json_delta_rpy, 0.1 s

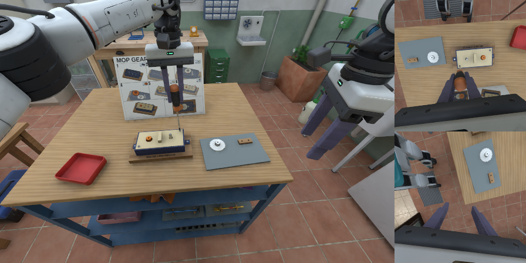R 410 -270 1090, 0 0 -100, 96 -27 0, 71. L 607 95 1084, 0 0 -100, -21 98 0, 29. Camera 152 3 1369, 71 2 -70, 3 -100 0

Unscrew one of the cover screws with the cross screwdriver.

{"left": {"position": {"x": 1.4, "y": -0.6, "z": 0.1}, "rotation": {"roll": -0.1, "pitch": 0.3, "yaw": -13.2}, "grip": 0.00}}
